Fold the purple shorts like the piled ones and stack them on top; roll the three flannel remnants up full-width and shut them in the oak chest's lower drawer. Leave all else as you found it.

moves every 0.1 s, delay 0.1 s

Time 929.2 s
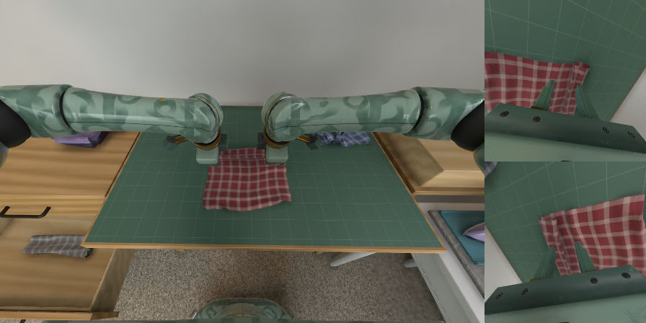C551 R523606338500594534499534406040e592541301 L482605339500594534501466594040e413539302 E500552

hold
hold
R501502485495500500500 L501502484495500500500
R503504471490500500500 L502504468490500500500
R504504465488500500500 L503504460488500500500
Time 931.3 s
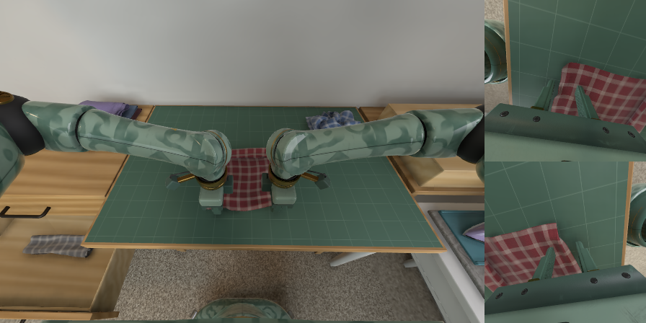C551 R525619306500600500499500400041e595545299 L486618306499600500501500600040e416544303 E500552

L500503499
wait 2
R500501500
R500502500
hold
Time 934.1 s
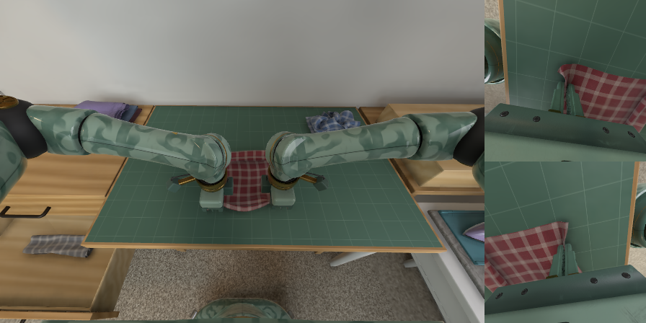C551 R525620306500600501499501400002e595547299 L486620306500600501501499600002e416546303 E500552

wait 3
R500494506501500500500 L499494507501500500500
R500486513502500500500 L500486514502500500500
R500480518504500500500 L500480518504500500500
R500478518504500500500 L500480518504500500500
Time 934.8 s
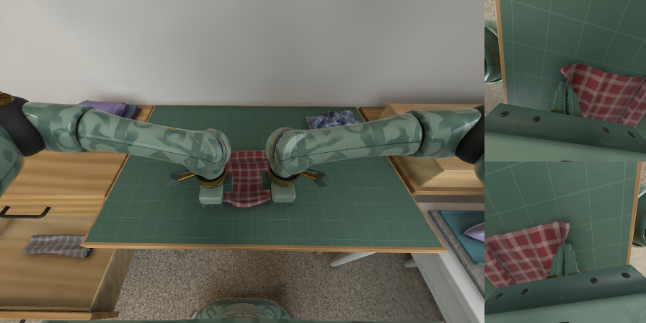C551 R525618309500600502499502400002e595545299 L486617309500600502501498600002e416544302 E500552

R501478517504500500500 L500480518504500500500
R500480518504500500500 L500480519504500500500
R500480521506500500500 L500480522506500500500
R499479525508500500500 L499480525508500500500
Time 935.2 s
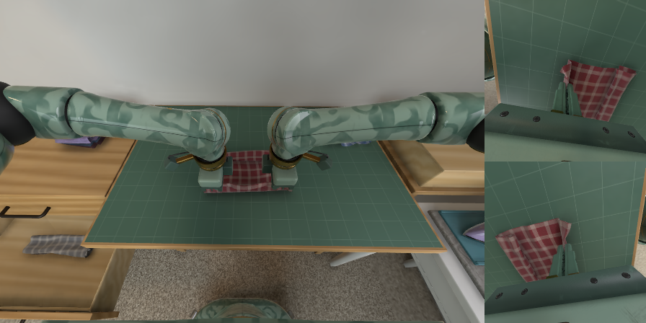C551 R525609316500600508499508400002e595540299 L486609317500600508501492600002e415538303 E500552

R499480527508500500500 L499480527508500500500
R499480527508500500500 L500480527508500500500
R499480527509500500500 L500480527509500500500
R500480527509500500500 L499481527509500500500
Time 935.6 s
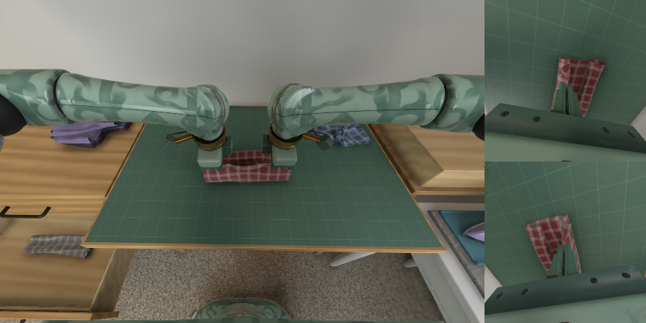C551 R525601328500598519499519402002e594535300 L485600328500598518501482598002e416534303 E500552

R499484527509500500500 L499484528509500500500
R499488528510500500500 L499488528510500500500
R499491527511500500500 L499491527511500500500
R500491527511500500500 L499491527511500500500
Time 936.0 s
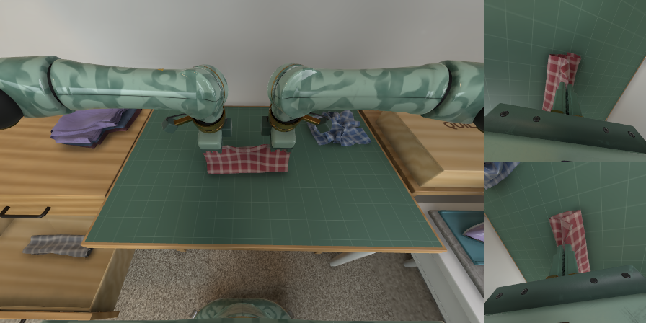C551 R524594339500595531499531405002e593533300 L485594340500595531501469595002e416531303 E500552

R500491527511500500500 L500491527511500500500
R500492527511500500500 L500492527511500500500
R499500530513500500500 L499500530513500500500
R499509532514500500500 L500509533514500500500
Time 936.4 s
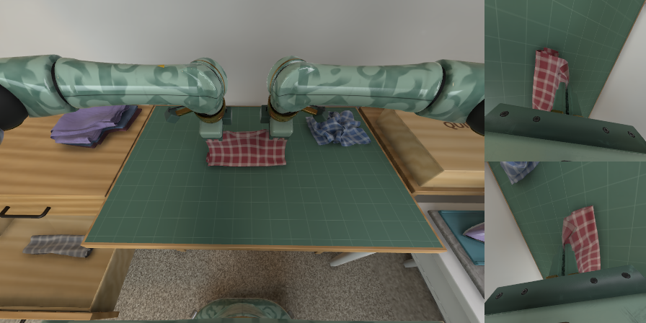C551 R524591351500589545500545411002e592534301 L485590351500589545501455589002e417532303 E500552

R500514534515500500500 L500514534515500499500
R501515533515500500500 L501515532515500499500
R501519527513500500500 L501518527514501500500
R501523521511500500500 L500523522512501500500
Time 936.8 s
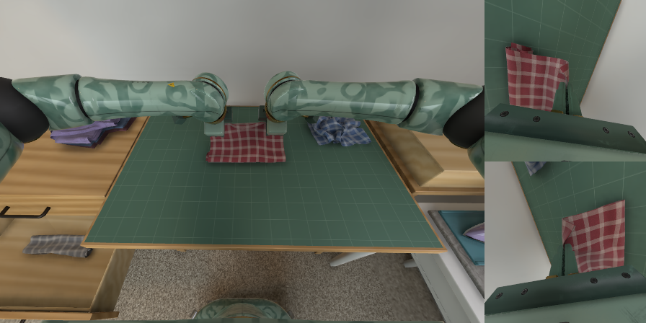C551 R524596365501578562500562422002e589541301 L485595365500579562500438579002e419539304 E500552

R501525519511500500500 L500526518510500500500e507519500
R500525518510500500500 L501525517509500500500
R500523513507500500500 L501522513507500500500
R500520509504500500500 L500520509505500499500
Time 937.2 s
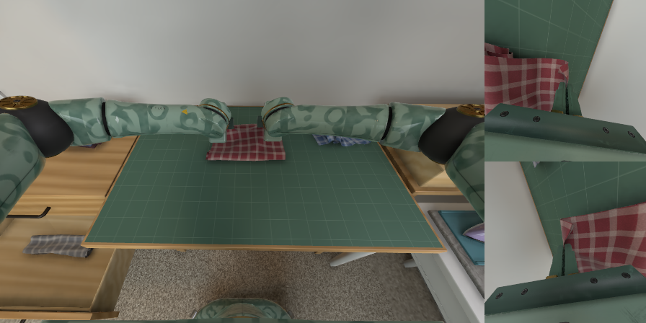C551 R524606374501568573500573432002e587550301 L485605374500569573501427569002e422548304 E500552

R500518507503500500500 L500519507503500499500
R500517506503500500500 L500517506503500500500
R500511503 L500510503
hold
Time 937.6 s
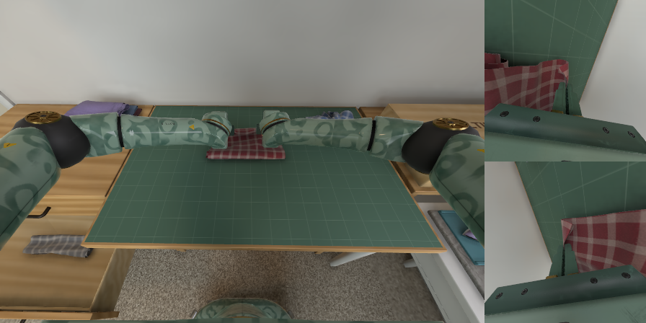C551 R524614378501564576500576436002e584556301 L485613378500565576500424565002e424554303 E500552

L500499500
hold
hold
hold
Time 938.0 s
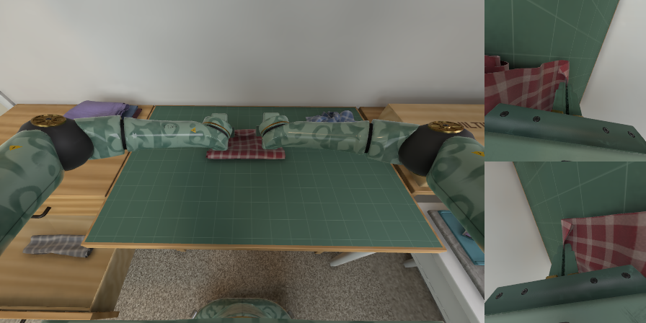C551 R524615378501564577500577436002e584557301 L485615378500564577501423564002e425555303 E500552

R500499500
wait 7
R500497500500500500510 L500497500500500500510
R500495501500500500522 L500495501500500500522
R500493502 L500493502
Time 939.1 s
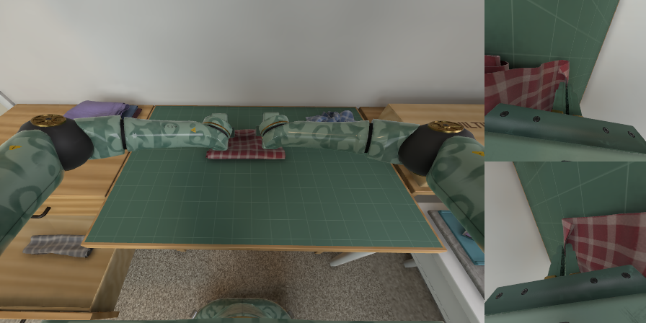C551 R524615378501564577500577436012e584556301 L485614378500564577501423564008e425554303 E500552

R501492501500500500503 L500493501500500500503
R500489497498500500500e503490502 L500489497498500500500
R500486492496500500503e505487502 L500486492496500500503
R500484490495500500500e505486501 L500484489495500500500
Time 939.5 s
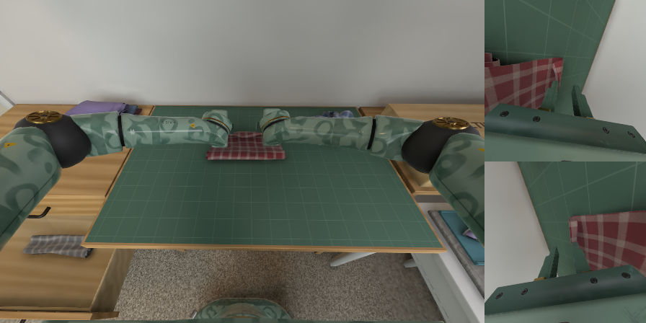C551 R524611378501565576500576435027e584554301 L485611378500565576501424565027e424552304 E500552

R500485488494500500500 L499485489494500500500
R499489486490500500500 L499489486490500500500
R499494483486500501504 L500494482486500500504
R500496481483500501500 L500496481483500500500
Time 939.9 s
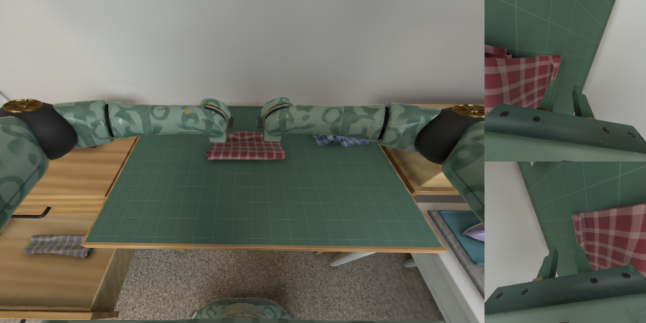C551 R524606374501572569500569428030e586549302 L485606374500572569501431572030e422547304 E500552

R500497479482500500500 L500496480482500500500
R499496479482500500500 L500496480482499500500
R499497479482500500500 L500496480483499500500e504487502
R499499481484500500500 L500500481484500500500
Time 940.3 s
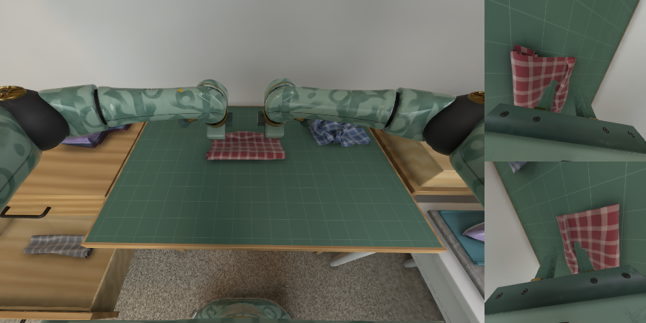C551 R524605365500587549499549413034e586544302 L485604366500587549501451587034e422543305 E500552

R499503483485500500503 L501503483485500500503
R498505484485500500500 L501505484485500500500
R499505485485500500500 L500505484485500501500
R499505485486500500500 L500505484485500501500
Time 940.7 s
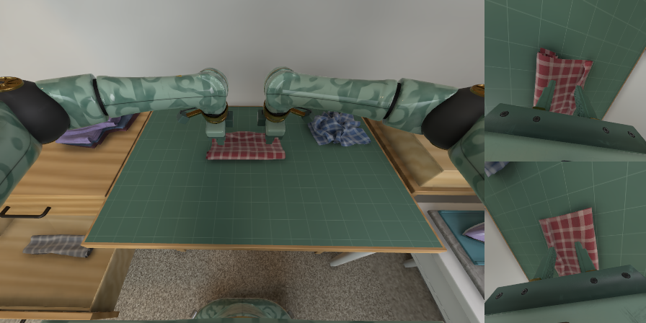C551 R524606358500596528499528404037e584542303 L485605358500596529501471596037e424540305 E500552

R499505484486500500500 L501505484485500500500
R499505483485500500500 L501505484486500500500
R499504485486500500500 L501504485487500500500
R499502491492500500500 L501502490492500500500
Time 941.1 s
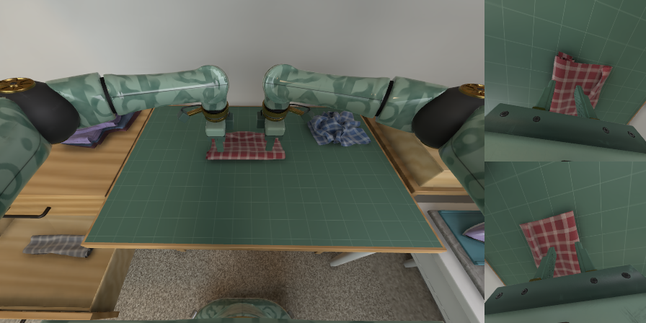C551 R523608352500600508499508400037e581543304 L485607352500600508501492600037e427541306 E500552

hold
hold
R500500499500500500500
hold
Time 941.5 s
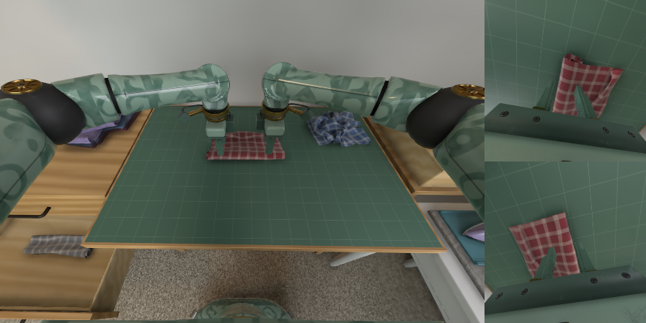C551 R523608349500600501499501400037e580543304 L486608349500600501501499600037e428542306 E500552

hold
R501504499 L500504499
R501509498 L499509498
R500512498 L499512498
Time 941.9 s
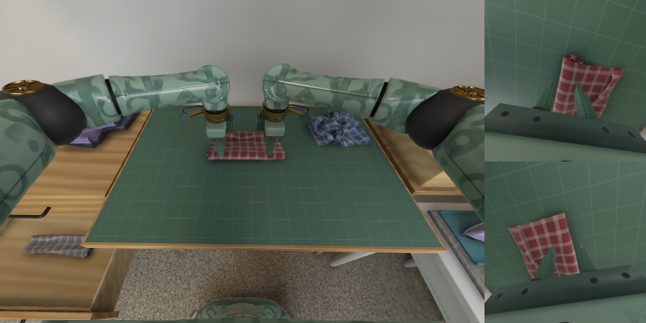C551 R523610349500600500499500400037e580543304 L486609349500600501501499600037e428542306 E500552

R500511498 L500512498
R500513499 L500514498
R500516499 L500516499
R500517499 L500517500
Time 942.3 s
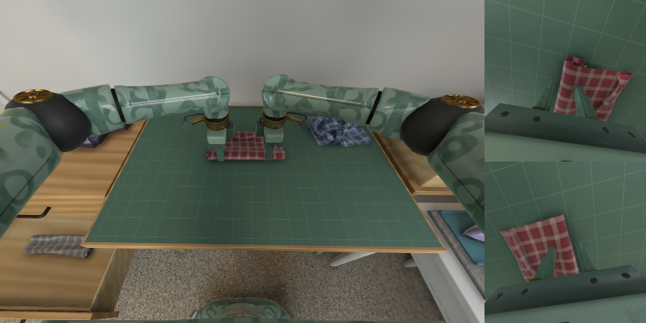C551 R523615349500600500499500400037e580547304 L485615349500600501501499600037e428545306 E500552

R500516500 L500516500
R500510500 L499512499
L499507499499500500500
hold
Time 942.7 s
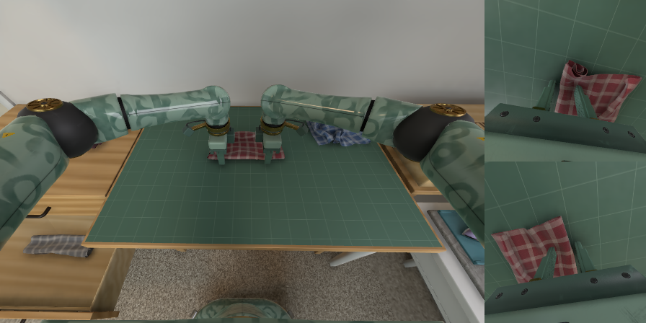C551 R523620349500600501499501400037e579550304 L486619349500600501501499600037e429549306 E500552

hold
R500502500499500500492 L499504499499500500492
hold
L499504499499500501497
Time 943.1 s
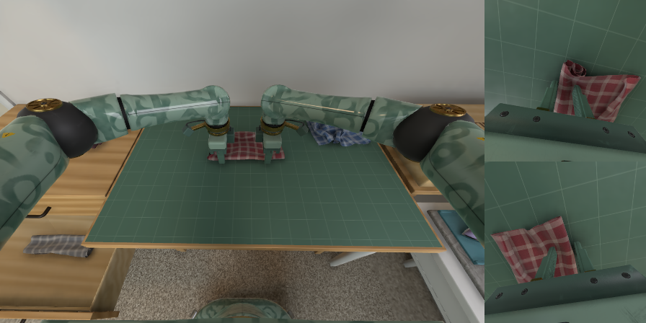C551 R523620349500600501499501400029e579550304 L485619349500600501501499600030e429549306 E500552

hold
hold
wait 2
L499504498499500500500
hold
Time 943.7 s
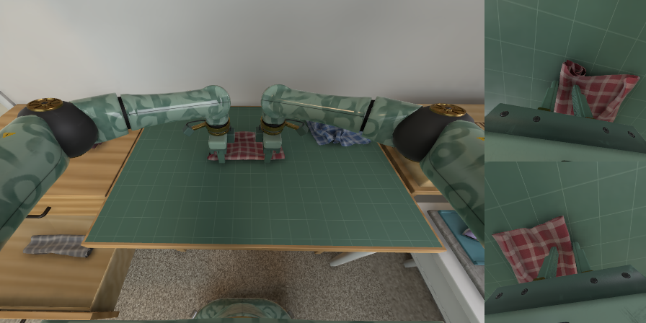C551 R523620349500600501499501400029e578550304 L485619349500600501501499600028e429549306 E500552

hold
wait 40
R500502499500500500490 L500504498499500500490
L500504498499500500490
L499504498
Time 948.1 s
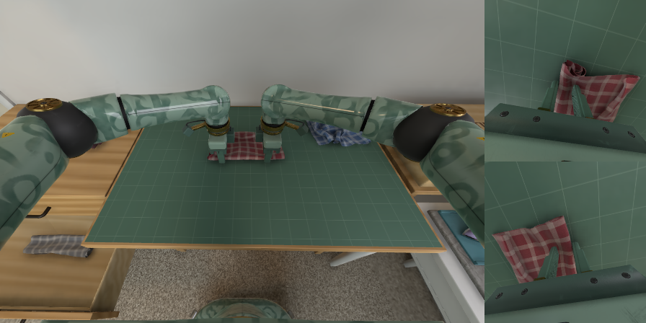C551 R523620349500600501499501400020e579550304 L485619349500600501501499600020e429549306 E500552

hold
R500503499499500500490 L499504498498500501491
R500503499499500500490 L499504498499500501491
R501503500499500500494 L500504499499500500495
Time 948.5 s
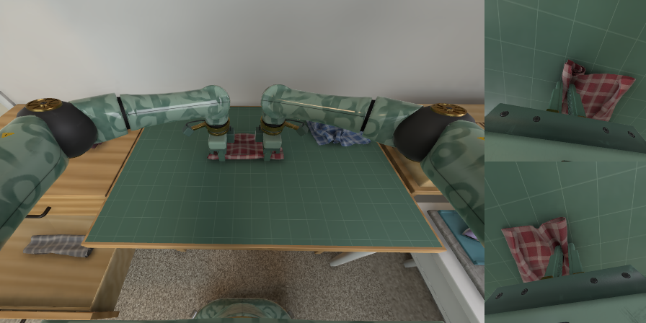C551 R523620349500600501500501400012e579550304 L485619349500600501501499600011e429549306 E500552

R501503500500500500494 L500504499499500500495
R502504500500501499495
R502504500500501499495 L499504499
hold
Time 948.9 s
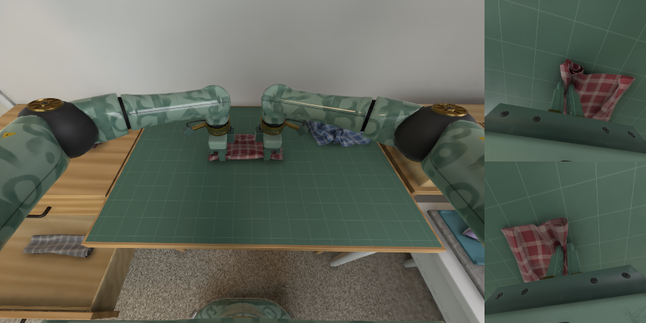C551 R523620349499600501499501400009e579550304 L486619349500600501501499600007e429549306 E500552

hold
hold
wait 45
R502493497 L499492496
R502480493e508484501 L499480492
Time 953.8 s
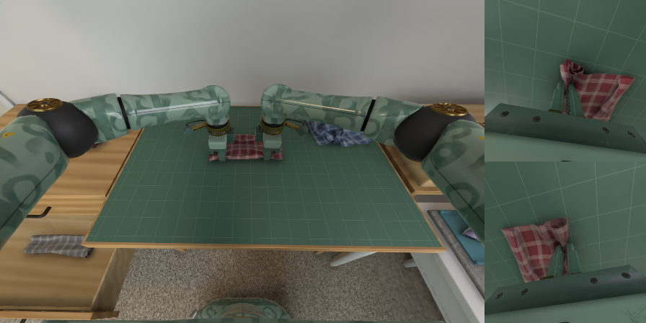C551 R523620349499600501499501400009e579550304 L485619349500600501501499600007e429549306 E500552

R502472490e509478501 L499471490
R501469488 L499470489
R501472486499500500500 L499473487
R501477483 L499477484
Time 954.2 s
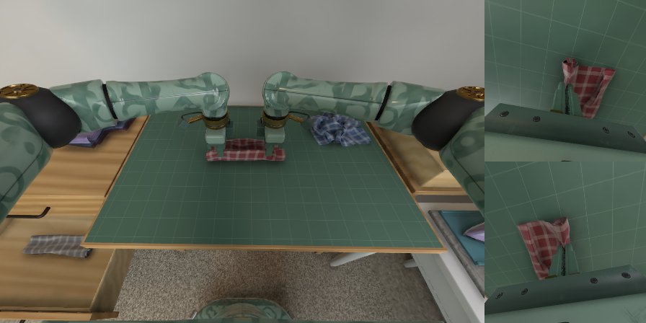C551 R523610345500600501499501400004e582542304 L485609345500600501501499600004e426542305 E500552

R501479482499500500490 L499479482
R501478481 L499478481e491480497
R501478481 L499479481
R501478481 L499479481
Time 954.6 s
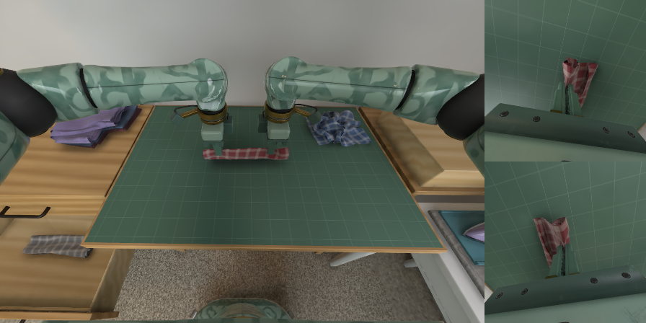C551 R523601338499600500499500400004e587536303 L485600338500600501501499600004e421535304 E500552

R500478481 L499479481
R501479481500500499500 L499479482
R501480480501500499500 L499480481
R501481479502500500500 L499481479501500500500
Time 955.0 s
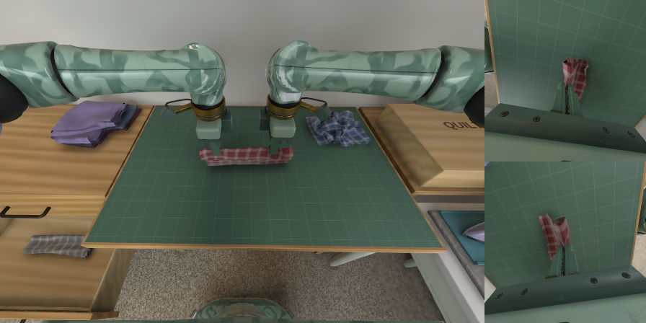C551 R523592331500600501499501400004e590530301 L485591331500600501501499600004e418528303 E500552

R501481479502500500500 L499482479502500500500
R500481479502500500500 L499482479502500501500
R500481479502500499500 L499482479502500501500
R501482480502500499500 L499483481
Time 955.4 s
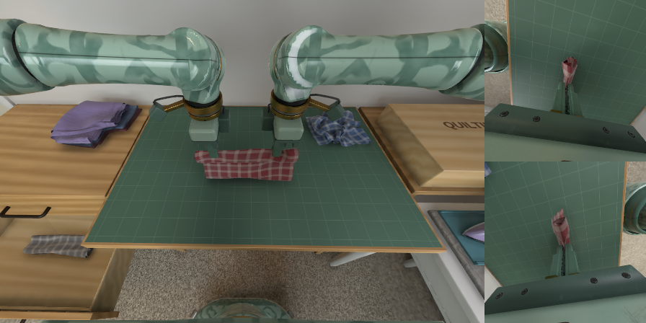C551 R523585322499600504499504400004e593523299 L485584323500600504501496600004e415522301 E500552

R501488487 L499489487501500500500
hold
hold
hold
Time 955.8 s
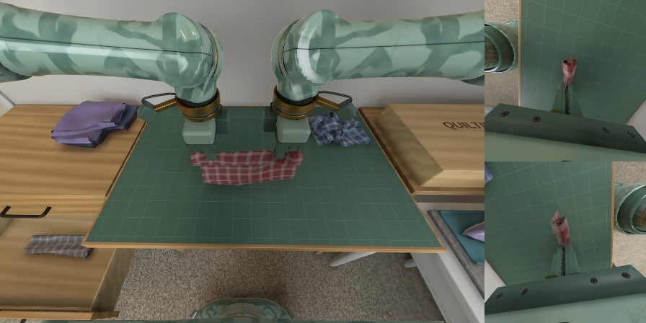C551 R523580317500600506499506400004e594519298 L485579317500600506501494600004e414518300 E500552

hold
hold
hold
hold
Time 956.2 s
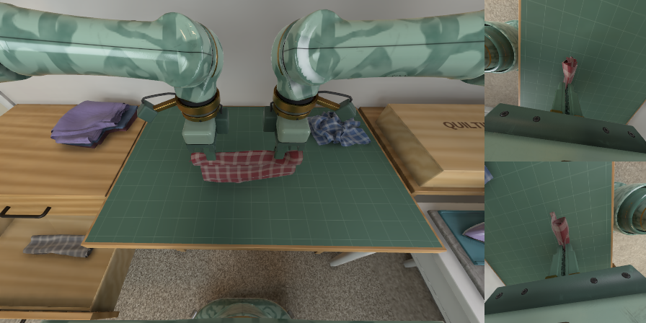C551 R523580317500600505499505400004e594519298 L485579317500600506501494600004e414518300 E500552

hold
hold
hold
hold
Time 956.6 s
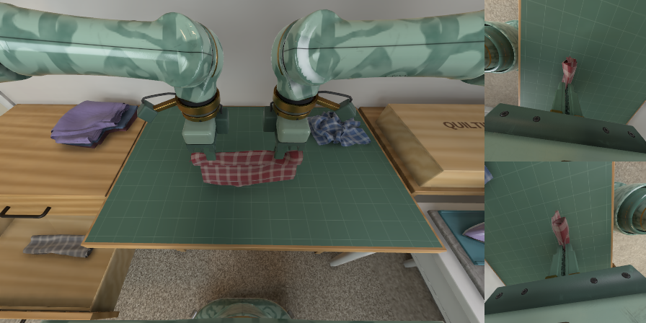C551 R523580317500600505499505400004e594519298 L485579317500600505501495600004e414518300 E500552

hold
hold
hold
hold
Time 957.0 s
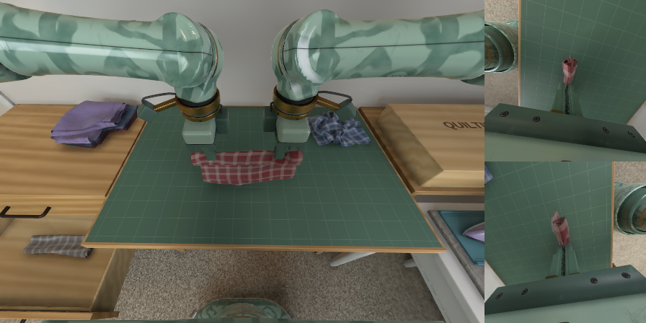C551 R523580317500600505499505400004e594519298 L485579317500600505501495600004e414518300 E500552

hold
hold
hold
hold
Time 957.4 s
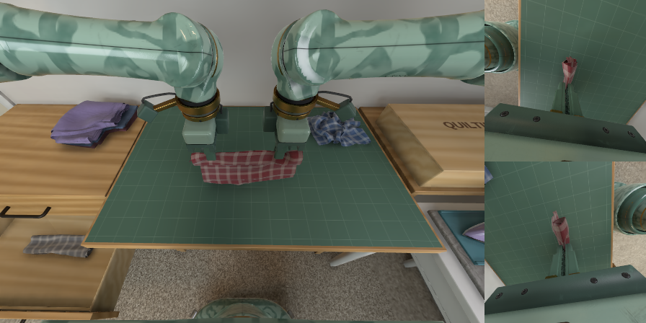C551 R523580317500600505499505400004e594519298 L485579317500600505501495600004e414518300 E500552

hold
hold
hold
hold
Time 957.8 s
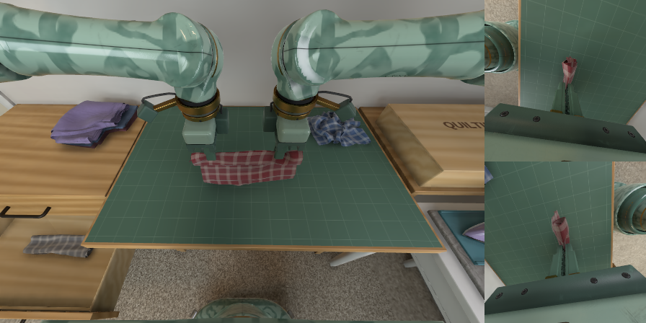C551 R523580317500600505499505400004e594519298 L485579317500600505501495600004e414518300 E500552

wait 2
R501508510 L500508511
R501516521 L500516522
R501521528 L500521528
R501521528 L499521528
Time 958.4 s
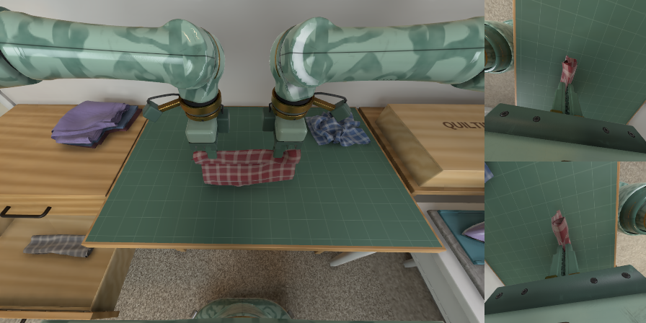C551 R523583321500600505499505400004e593522299 L485582322500600505501495600004e415521301 E500552

R501521526500500500500 L499522525500500500500
R501521524 L500522524499500500500
R502522524499500500500 L500523525
R501523524 L500523525
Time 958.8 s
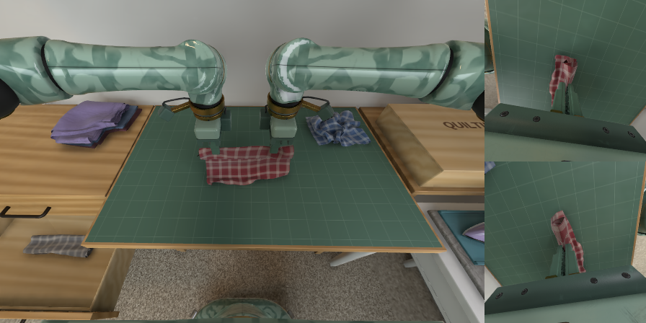C551 R523592332500600504499504400004e590530301 L485591332500600504501496600004e418528303 E500552

R501523524499500500500 L499523524499500500500
R501522525 L499523524
R501519526500500500500 L499520526
R501516528500500500500 L500517528500500501500
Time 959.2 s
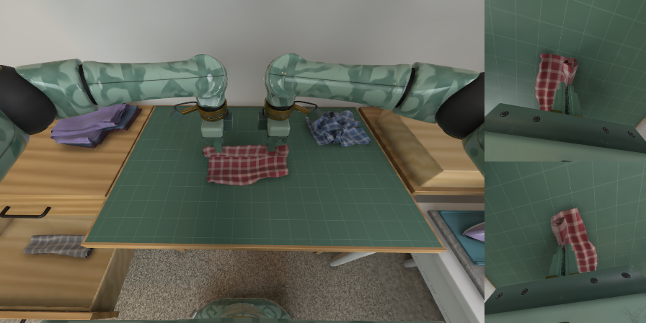C551 R523602342500600502499502400004e585537303 L485601342500600501501499600004e423536305 E500552

R502514528 L500515529
R502514528500500499500 L499515529
R501514528 L499515529500500500500
R501514527500500500500 L499513527
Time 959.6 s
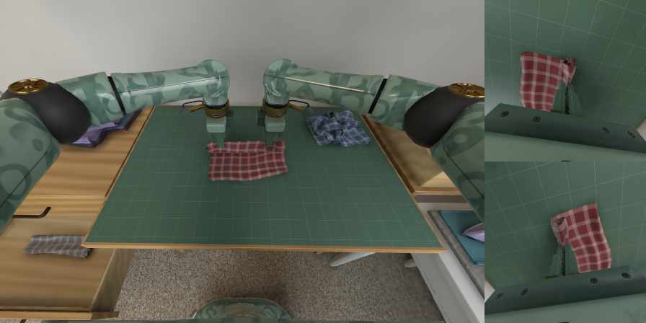C551 R523609354500600500499500400004e577543305 L485608354500600500501500600004e431542306 E500552

R501508517 L499508517
R501503506
L499500501
hold
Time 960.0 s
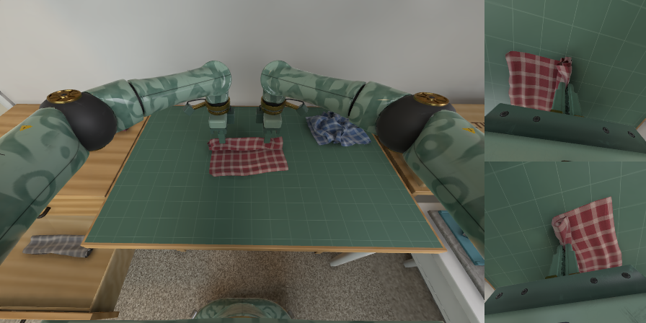C551 R523613361499600500499500400004e570547305 L485612361500600500501500600004e439546306 E500552

hold
R502499499506500499500 L499501498506500501500
R501500497512500499500 L499501496512500501500
R501500495515500500500 L498500495515500500500
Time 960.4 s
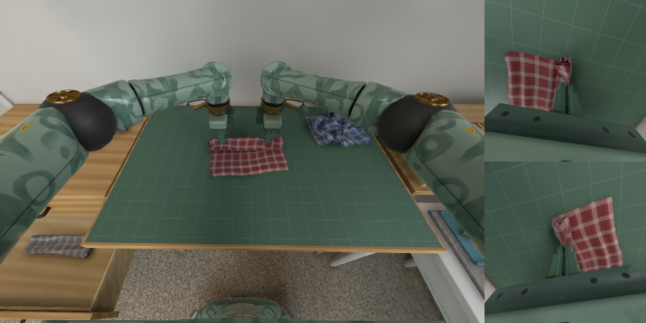C551 R523613361500600503499503400004e571546305 L486612361500600503501497600004e437546306 E500552

R501500495515500500500 L499500495515500500500
R501499496515500500500 L499501495515500500500
R502500496515501499500 L499501495515500500500
R501499496516501499500 L499500495515500500500e484496497
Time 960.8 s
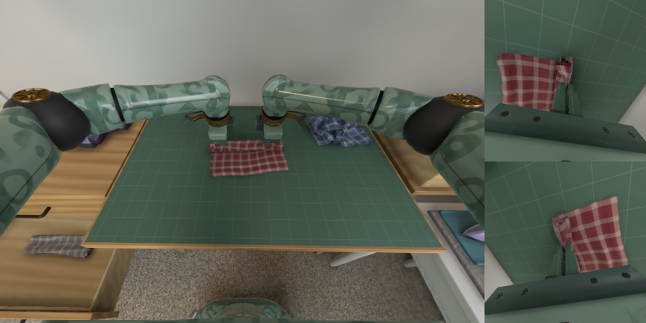C551 R523613359500597524500524403004e581546304 L485612359500597524501476597004e427545305 E500552

R501500495516500500500 L499500495515500500500
R501500495515500500500 L499501495515500500500
R501502494514500500500 L499502494514500500500
R501502494514500499500e507503497 L499502493513500500500
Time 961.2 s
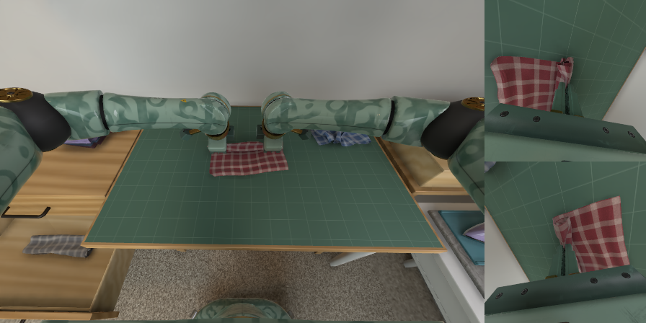C551 R523613357500589545499545411004e587547302 L485613358500589545501455589004e421544304 E500552

R501502493514500499500 L499503492513500500500
R501501493514501500500 L499502493514500500500
R501502493514501500500 L499503493514500500500
R501503494515500499500 L499504493515500501500
